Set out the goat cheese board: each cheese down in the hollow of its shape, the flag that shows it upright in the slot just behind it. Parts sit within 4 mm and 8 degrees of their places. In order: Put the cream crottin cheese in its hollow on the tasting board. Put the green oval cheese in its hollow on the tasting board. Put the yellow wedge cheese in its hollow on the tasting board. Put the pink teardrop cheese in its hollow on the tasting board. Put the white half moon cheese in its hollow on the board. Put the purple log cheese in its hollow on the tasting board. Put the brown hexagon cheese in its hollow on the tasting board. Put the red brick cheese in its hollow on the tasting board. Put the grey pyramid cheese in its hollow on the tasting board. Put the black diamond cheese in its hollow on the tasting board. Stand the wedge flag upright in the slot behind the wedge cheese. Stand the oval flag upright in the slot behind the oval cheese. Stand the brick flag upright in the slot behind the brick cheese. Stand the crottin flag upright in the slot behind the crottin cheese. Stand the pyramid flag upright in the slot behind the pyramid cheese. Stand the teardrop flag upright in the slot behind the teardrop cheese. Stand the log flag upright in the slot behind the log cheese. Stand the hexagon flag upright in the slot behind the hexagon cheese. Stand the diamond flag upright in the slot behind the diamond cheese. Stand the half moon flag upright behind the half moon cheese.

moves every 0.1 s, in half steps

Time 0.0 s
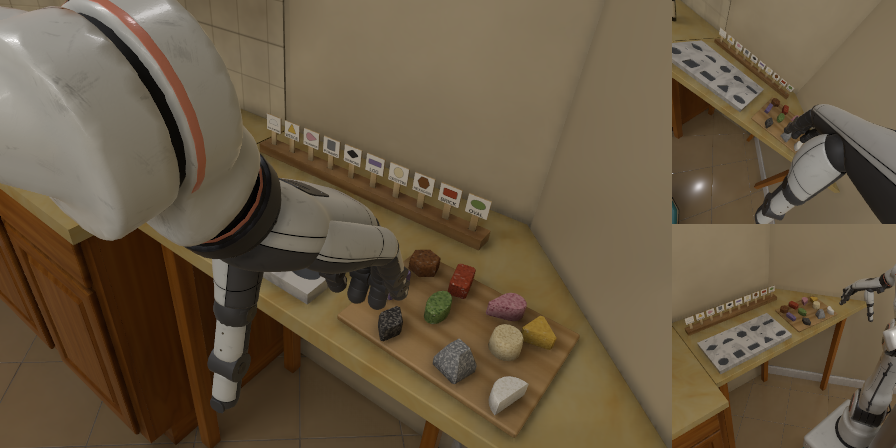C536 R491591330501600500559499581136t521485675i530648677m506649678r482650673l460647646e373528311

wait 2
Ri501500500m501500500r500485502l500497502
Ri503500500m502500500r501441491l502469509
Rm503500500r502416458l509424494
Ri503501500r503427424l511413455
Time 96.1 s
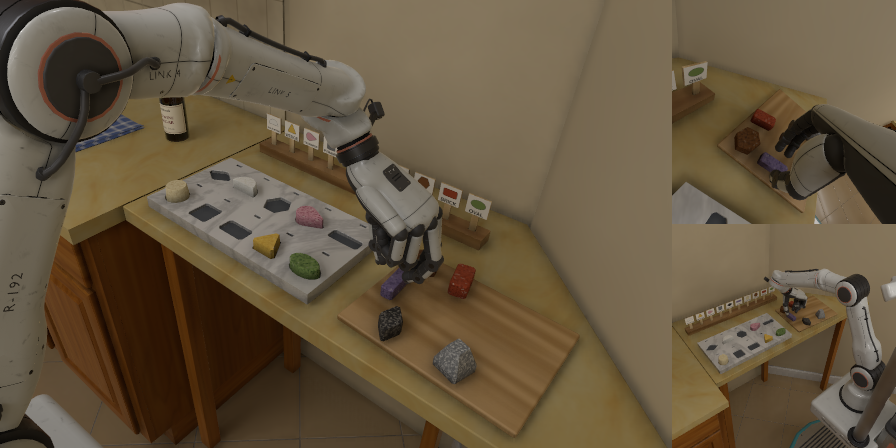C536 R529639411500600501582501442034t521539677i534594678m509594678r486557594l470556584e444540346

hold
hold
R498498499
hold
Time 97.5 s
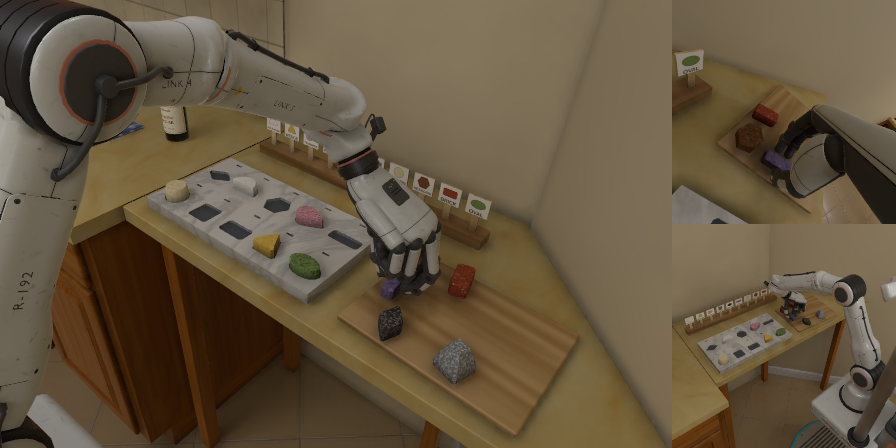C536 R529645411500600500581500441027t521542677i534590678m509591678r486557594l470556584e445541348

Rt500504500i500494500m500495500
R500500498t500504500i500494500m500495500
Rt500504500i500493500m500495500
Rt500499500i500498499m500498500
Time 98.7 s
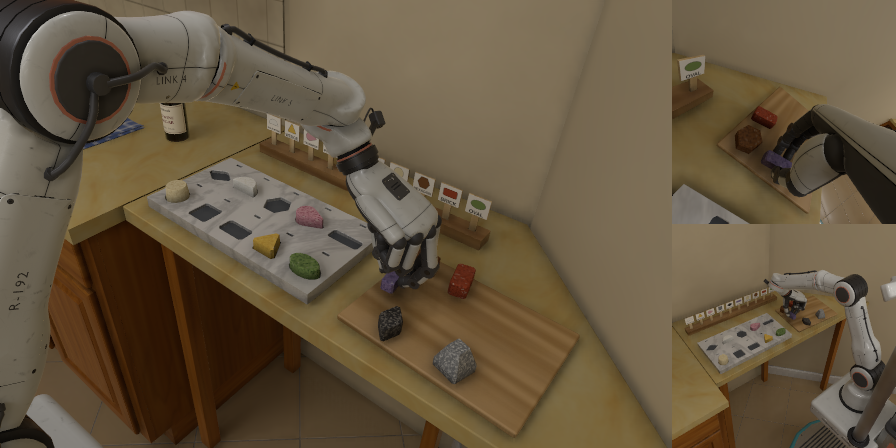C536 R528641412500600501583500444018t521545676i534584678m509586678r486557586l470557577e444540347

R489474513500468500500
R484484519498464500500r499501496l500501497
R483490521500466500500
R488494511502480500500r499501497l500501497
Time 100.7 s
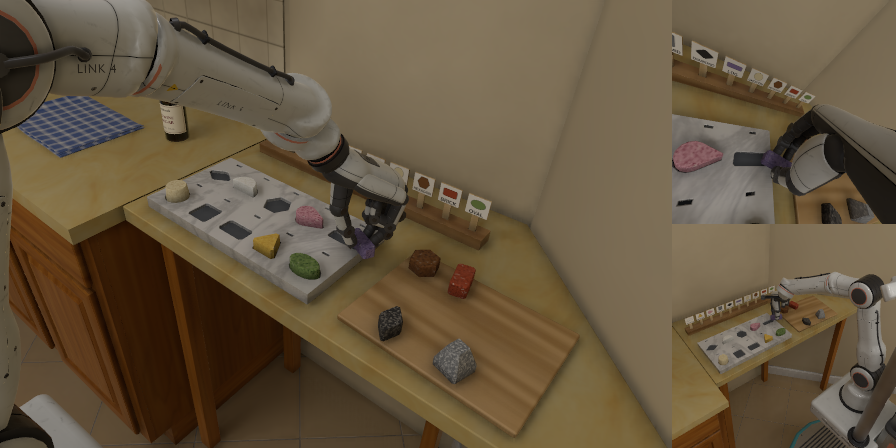C536 R514639431500600500590500543019t521545677i534584678m509586678r486560580l469560572e435533334

R481500523502464500500
R483500521502464500500
R483500521502464501500
R483500521502466501500
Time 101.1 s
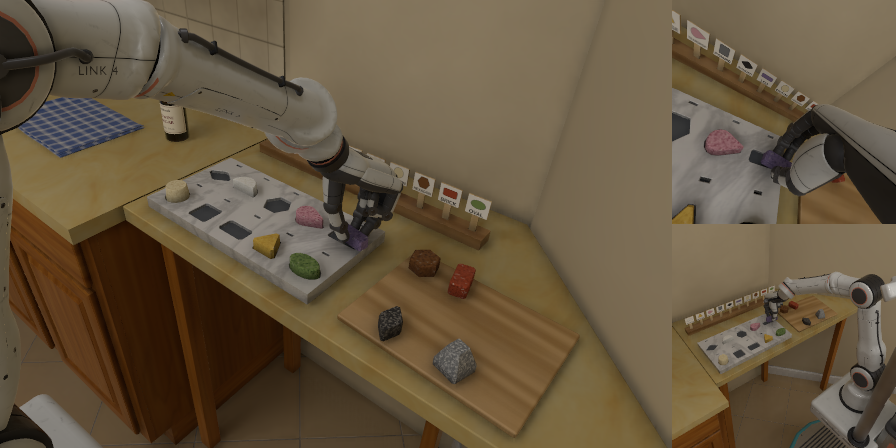C536 R510640437501600500575499566019t521545677i534584678m509586678r486560580l469560572e435533334

R483500521500466502500
R482498519500468502500
R491498513502480501500
hold
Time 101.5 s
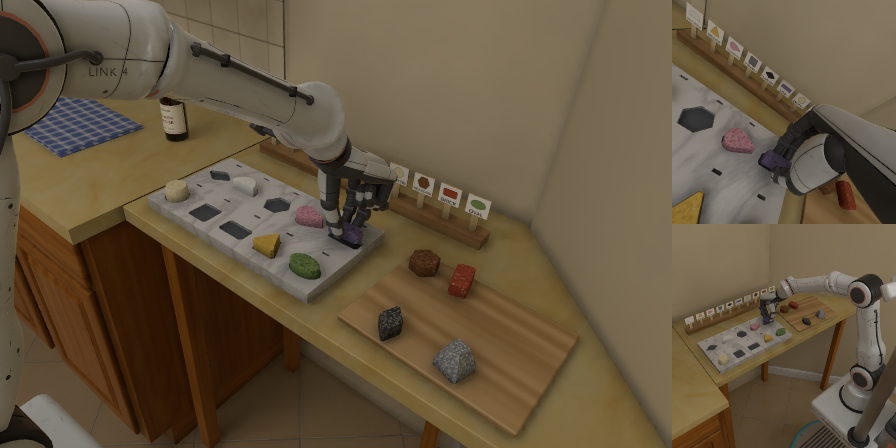C536 R507640441501600500562499579019t521545677i534584678m509586678r486560580l469560572e437533334

hold
R499498496
hold
hold
R500504498502504500500
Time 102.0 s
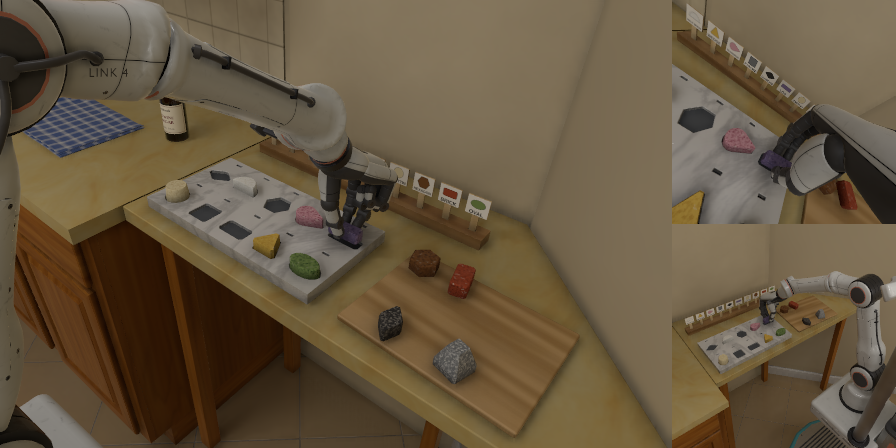C536 R507640441500600500562499579019t521545677i534584678m509586678r486560580l469560572e437533334

R500512500502508500500t502509498i499495499m499496499
R500514500t501503499i500498499m500499499
R500512498t500499500i500501500m500501500
R499508496t500499500i500501500m500502500
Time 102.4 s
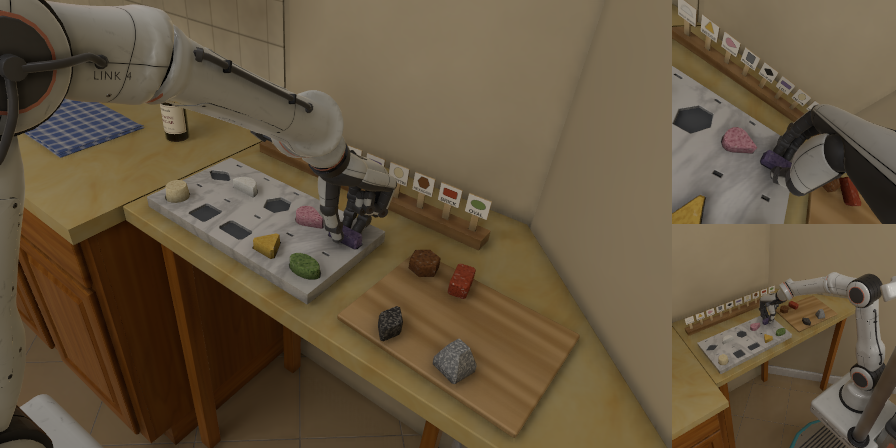C536 R507643441500600501565499576020t522544677i534585678m509586678r486560580l469560572e437534335

Rt500498500i500502500m500502500
R500500498t500498500i500502500m500503500
Rt500494500i500507500m500505500r500499502l500499502
Rt500496500i500507500m500505500r500496504
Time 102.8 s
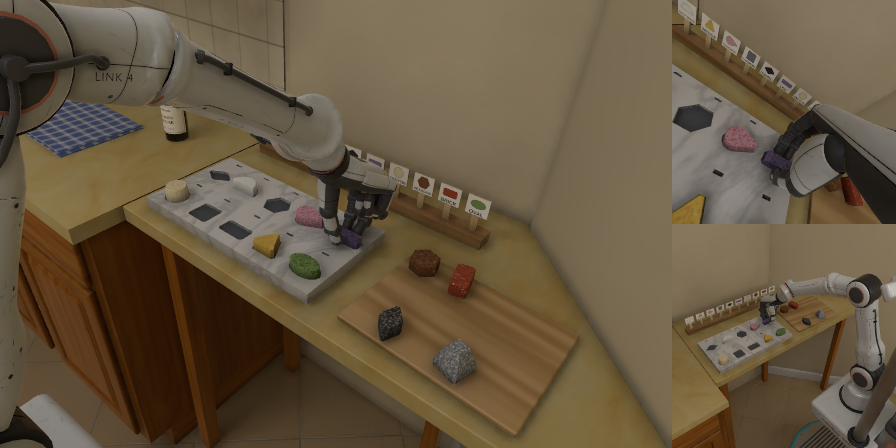C536 R507644441501600501565499576027t521541677i534588679m509590678r486560580l469560572e437534336

Rt500498500r500498508l501497507
Rr500499506l502496506
R501494498r500500504l501498507
R503476497500502500500r500500503l501499506
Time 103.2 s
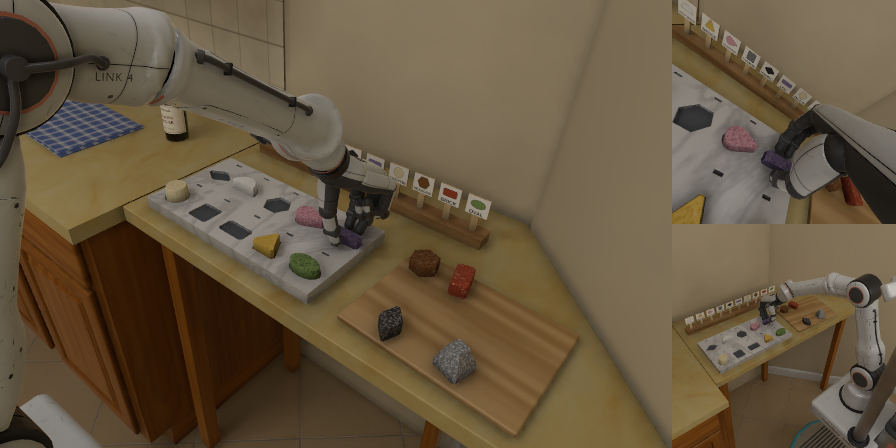C536 R508644441501600501565499576033t521539677i534594679m509593678r486557588l470555579e437534336

R513462493500504500500t500498500i500502500m500503500r500500503l500501504
R544464478500510500500t500492500i499508500m500508500r500500503l500500503
R577476462500518500500t500487500i499513500m500513500r500500503
R592490456500520502500r500500503
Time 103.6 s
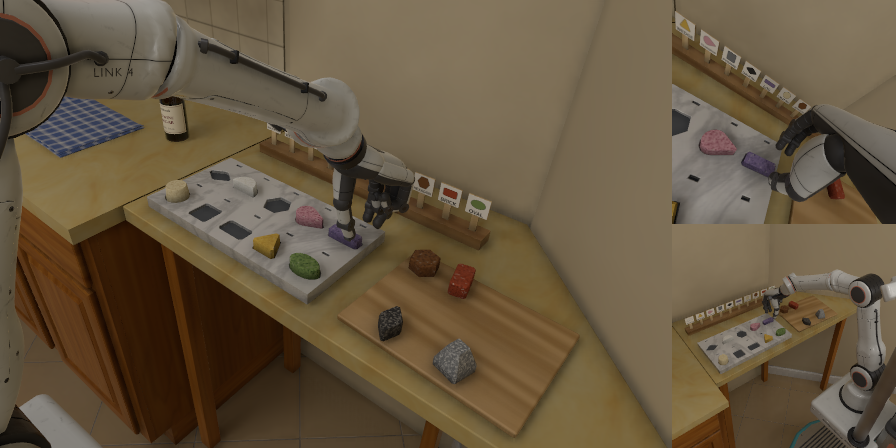C536 R517637436501600501571499571047t521532677i533601679m509601678r486557591l469556584e438534334

R594496455500520500500
R592500456500520498500l501500500
R585502460500518498500
R566508468500514498500
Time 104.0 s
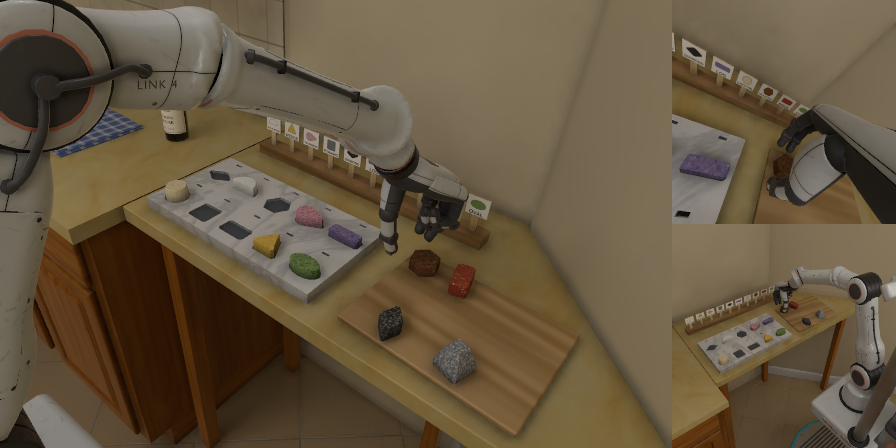C536 R537637427500600501580500560059t521526677i533607679m509607678r486557593l470556584e445536335

R542512479500510498500
R518508489
R503500497500502498500
R498498499
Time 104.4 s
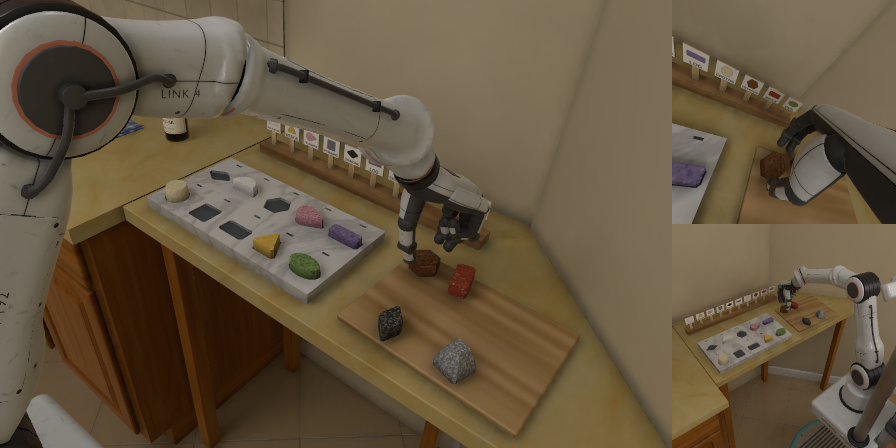C536 R543639425500600501583499556060t521526677i533607679m509607678r486557593l470556584e448537336

hold
hold
R500500498
R500514498
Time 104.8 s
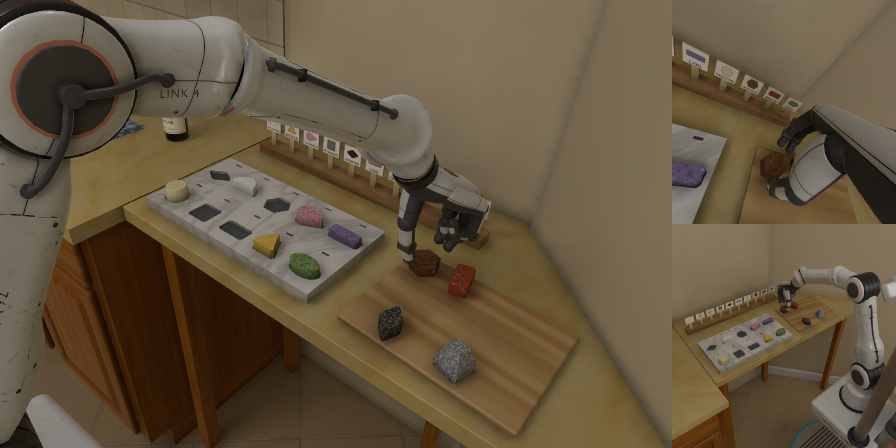C536 R543639425500600501583499556060t521526677i533607679m509607678r486557593l470556584e448537336

R500526498t500504500i500496500m500497500
R498526499t500506500i500494500m500495500
R498518499t500506500i500493500
R500508498t500505500i500493500m500495500
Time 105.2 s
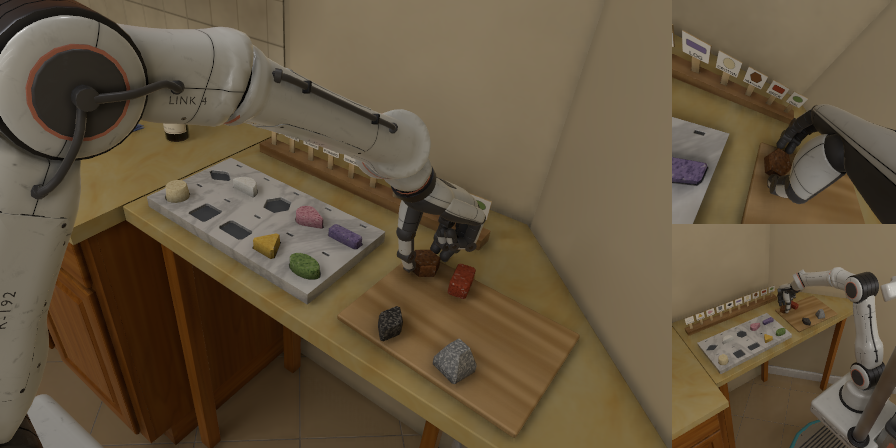C536 R543645425500600501583499556050t521531677i533601679m509603678r486557593l470556584e449538337

R500502498t500505500i500493500m500495500
Rt500499500i500498500m500495500
Rt500501499i500497499m500499500
Rt500506499i500495499r500500499
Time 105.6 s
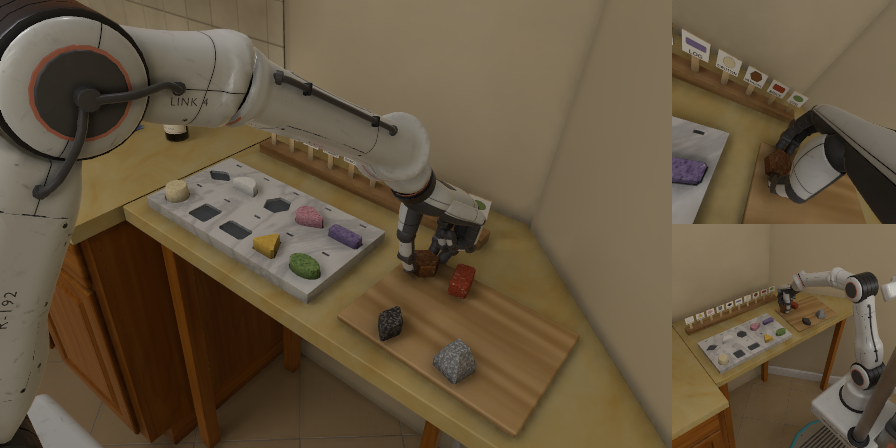C536 R543645425500600501583499556046t521531677i533598678m509599678r486557593l470556584e450538337

Rt501512498i500494499m500498499r500500496l500500496
Rt501514498i499493499m500496499l501500496
Ri499493498m500495498r500500496l501501496
R500496500i499492498r500500496l501501496
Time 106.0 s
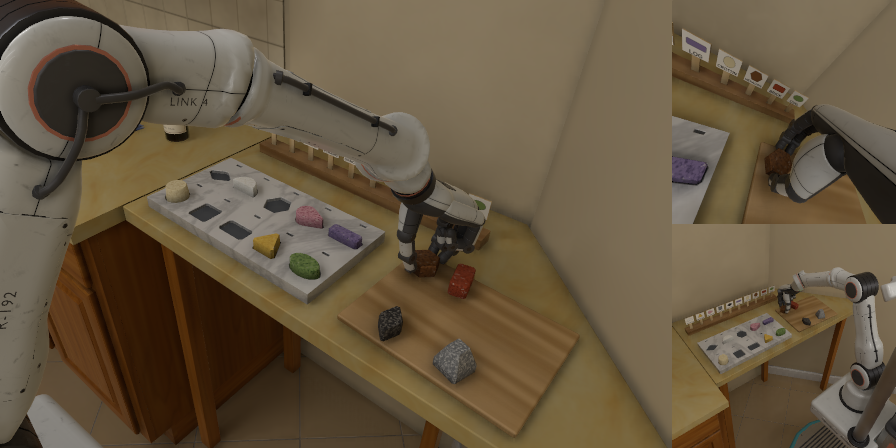C536 R543645425500600501583499556044t521533677i534597678m509599678r486557589l470556580e450538337

R500480500r500500496
R494464501r500501496l500501497
R469450516500494498500t502513498r500501496l500501497
R449452528500492500500
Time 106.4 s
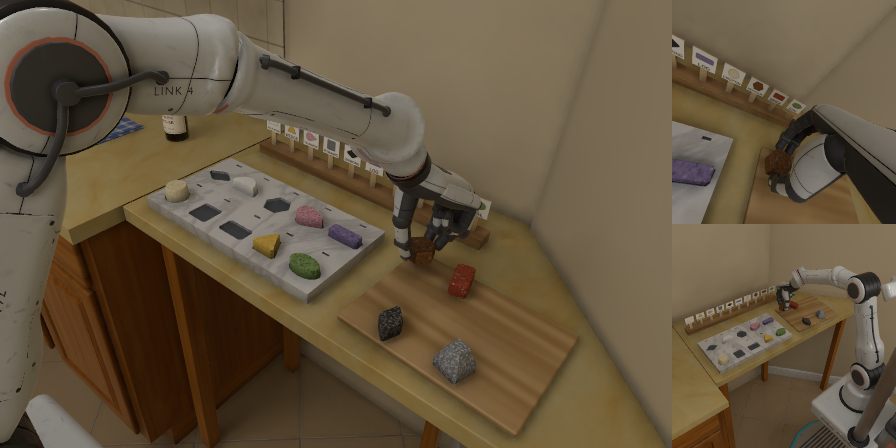C536 R539638427501600501581499558044t521533677i534597678m509599677r486558584l470558576e447537336

R460466523500494500500r499501496l500501497
hold
hold
Rr500502498l500501498
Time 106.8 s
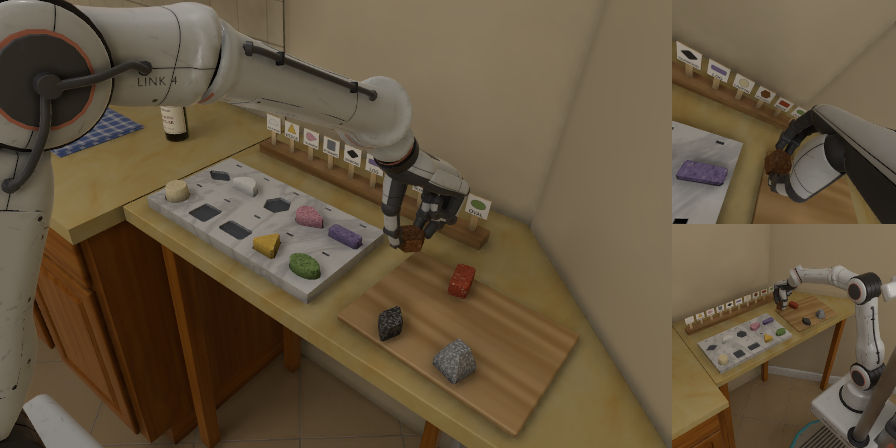C536 R536635429501600501581499559044t521533677i534597678m509599677r486559581l469559574e444536335

R498496499
R487486505500498500500
R471478516500496500500
R446480530500494500500
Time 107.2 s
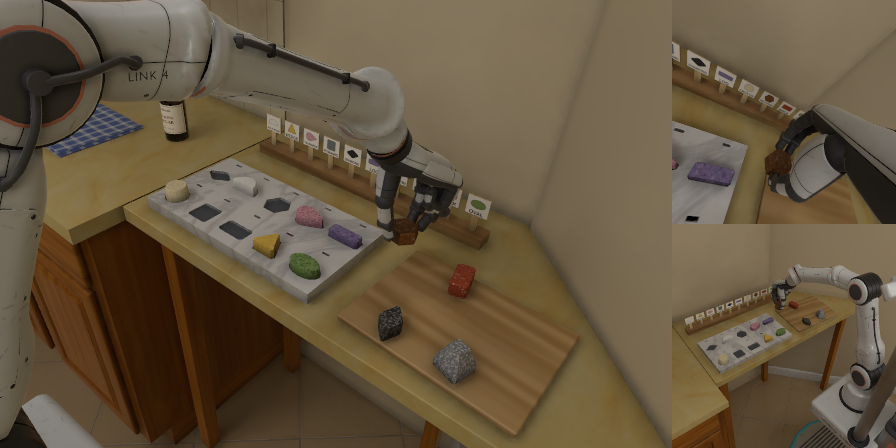C536 R531632432501600501579499561044t521533677i534597678m509599677r486560579l469559572e443535335

R423490545500492500500
R412494552500490500500
R408498553500488502500
R410498552500490502500
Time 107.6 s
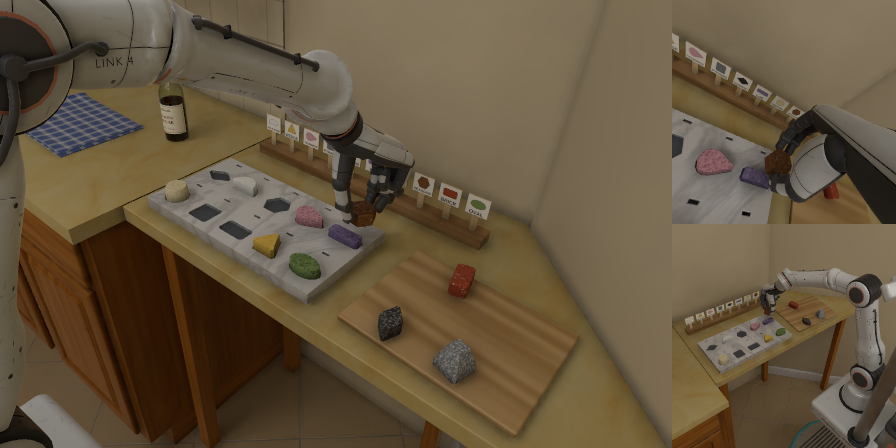C536 R512632443500600501574499567044t521533677i534597678m509599677r486560579l469559572e437534336

R410498552500490502500
R408498553500488502500
R410498552500490502500
R412500552502490501500
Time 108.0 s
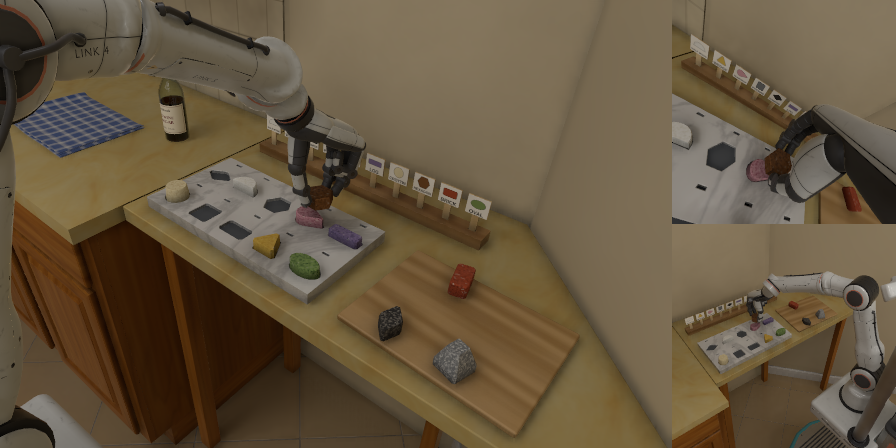C536 R492632456500600501569499572044t521533677i534597678m509599677r486560579l469559572e433534339

R412502552502488501500
R415514549500490502500
R423526545500490502500
R448534530500492502500
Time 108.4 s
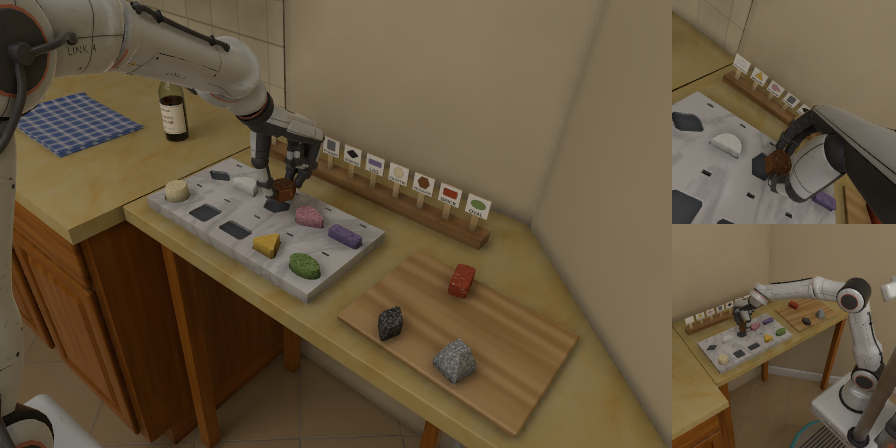C536 R474636467500600500563500577044t521533677i534597678m509599677r486560579l469559572e430536344

R476534512
R494520501502498501500t503513497r499501500
R499506496
hold
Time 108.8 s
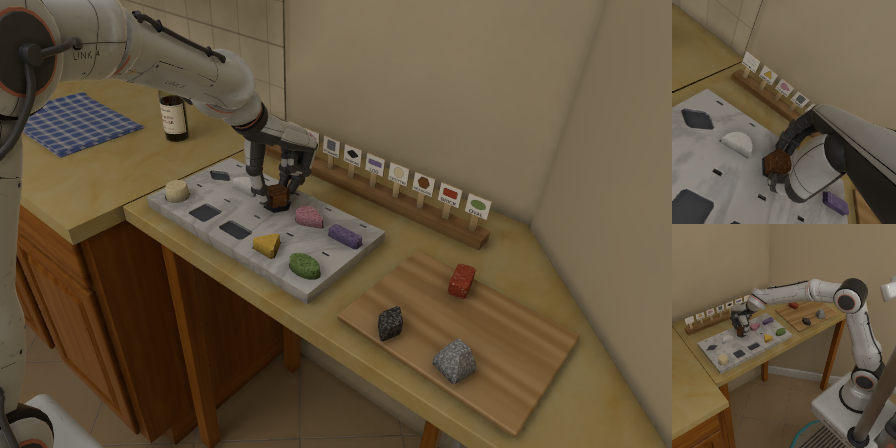C536 R472640468500600501562499578044t522533677i534597678m509599677r485561580l469559572e430537346

hold
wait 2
R501496496
hold
hold
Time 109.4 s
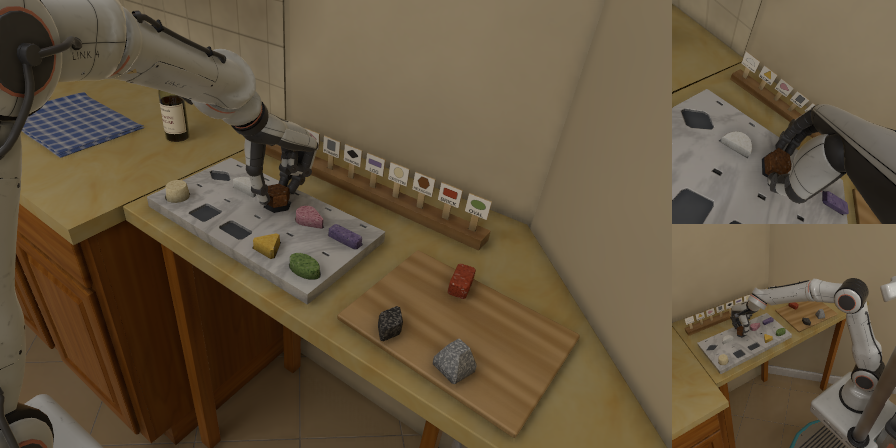C536 R473640468500600501562499578044t522533677i534597678m509599677r485561580l469559572e430537346

R501498498
hold
hold
R501504498
R503512497502502501500t501510499i499494499m500497500
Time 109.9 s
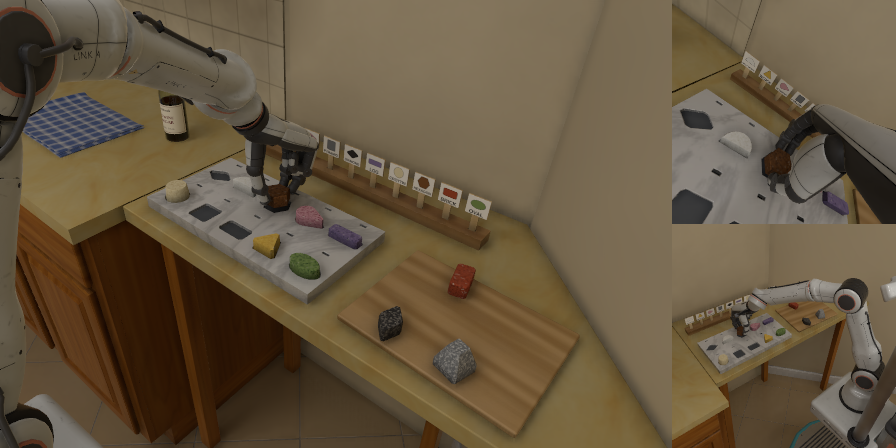C536 R473641468500600501562499578044t522533677i534597678m509599677r485561580l469559572e430537347

R503516497t500503500i500498500m500499500
R501512496t500499500i500501500m500501500
R499506496t500499500i500501500
R500502498t500498500i500502500m500502500
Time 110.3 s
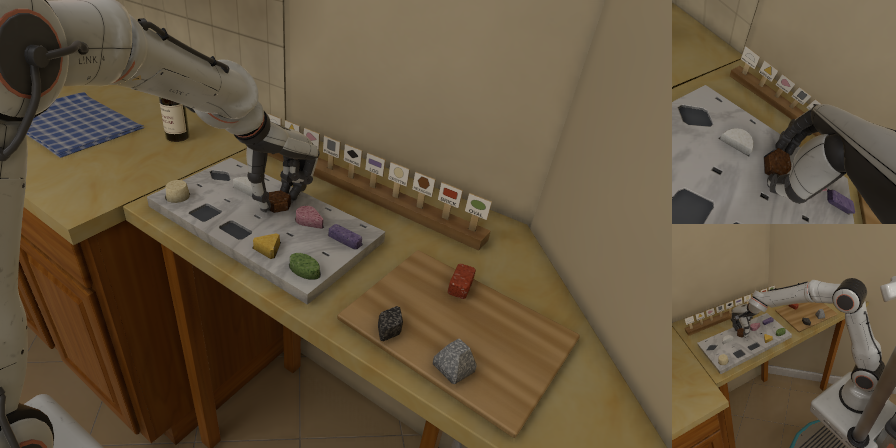C536 R473644468499600502563499578047t522531677i534599679m509600678r485561580l469559572e430537347

Rt500498500i500502500m500503500
Rt500495500i500507500m500506500r500499502l500499502
Rr500498506
Rr500498505l501497507
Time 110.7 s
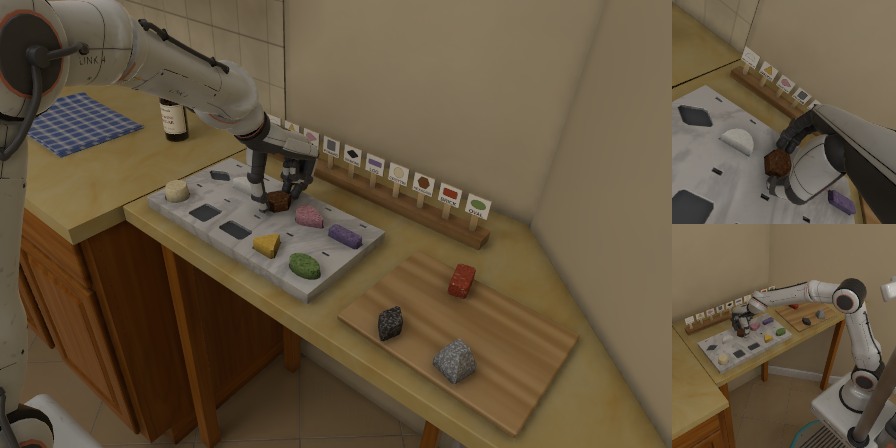C536 R473644468499600502563499578057t522527677i534605679m509605678r486560582l468559574e430537348

Ri500502499r500498509l501499504
R501494496i500500499l501498508
R503478495500502500500t499500500r500499507l501499506
R510462491500506500500r500500503l501499505
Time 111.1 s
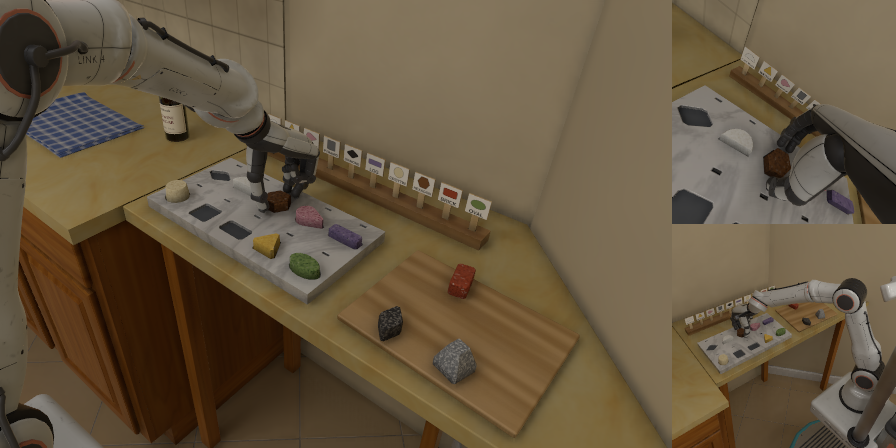C536 R473642467499600502563499577059t522526677i534606678m509606678r486557591l469556582e430537347

R537462474500518500500r500500503
R565474456500530500500t500505499i500497500m500497500l501500501
R579488447500536500500t500506499i500496500m500495500
R579494445498538500500t500506500i500496500
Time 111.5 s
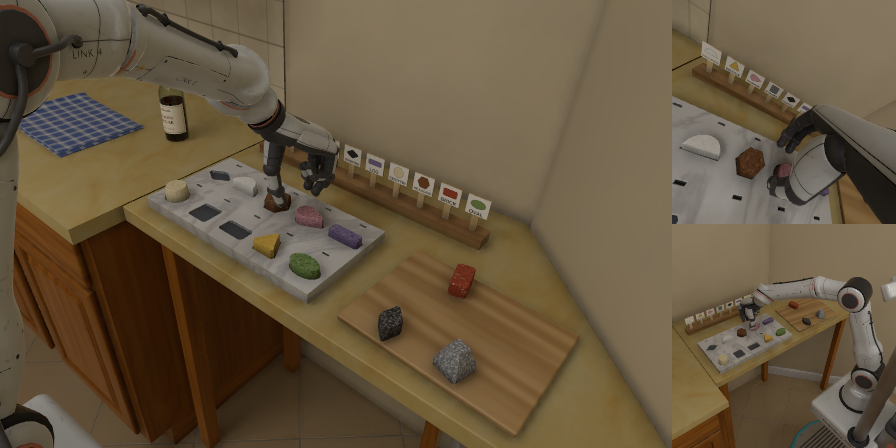C536 R485637460499600502577499563053t521529676i534604678m509604678r486557594l470556584e431535343

R581498444498538500500i500496500m500495500
R583498446500536498500t500503500i500496500
R581500446500536498500t500501500i500499500m499498500r500500499
R581500446498538499500t500506499i499497500m499497499r500500497l500500498
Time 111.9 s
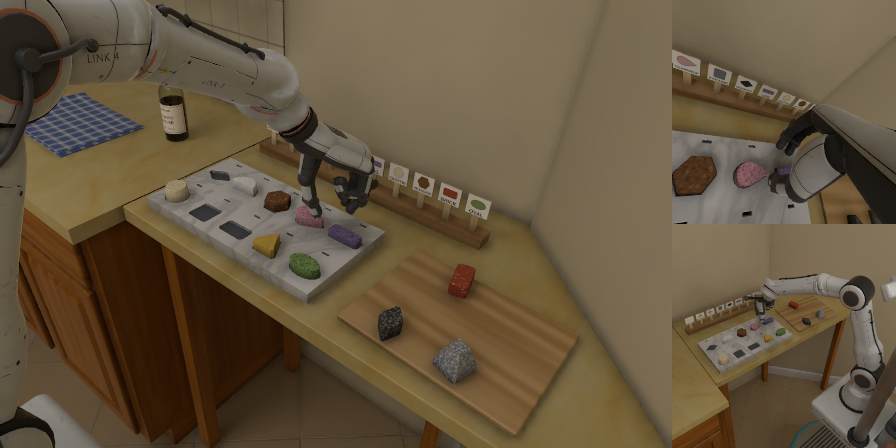C536 R503637448499600503592500539044t521533676i534599678m509599678r486557594l470556584e434535342

R583500446498538499500t500501500i499500500m500499500r500499500l500500501
R584498443497538497500t500505499i500498499m500497499r500500499l500500499
R583498444497536497500t500498501i500500501m500501501r500500502l500500502
R579500447498536499500i500500501
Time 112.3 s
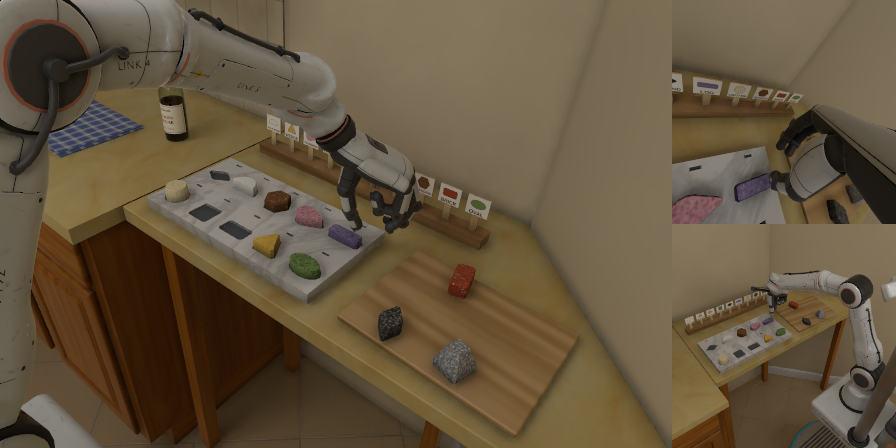C536 R522636436500600502599500512039t522537676i534598677m509597677r486557593l470556584e439537343

R579500447498536499500m500502501r500500501
R583500444498538499500t500499500
R583498444500538498500
R581500446498536499500
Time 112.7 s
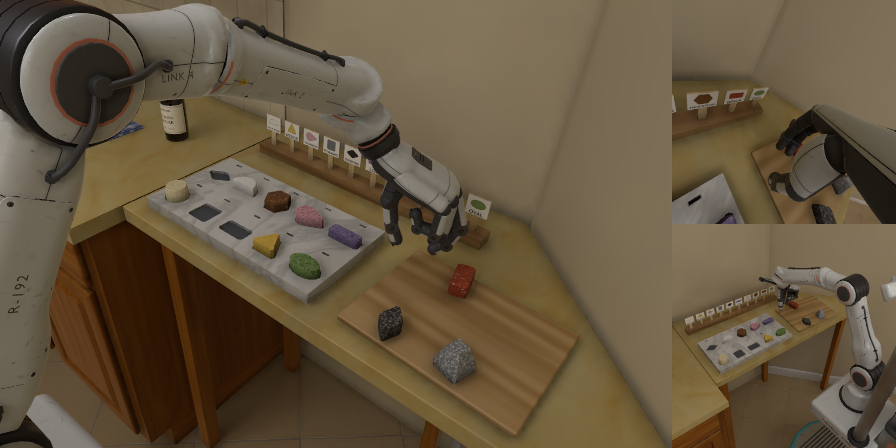C536 R539636425500600502599501483043t521534677i533599678m509598678r486557594l469556585e447540346

R579502447498536499500
R576504451498534499500
R556508463500526498500
R537512474500518498500
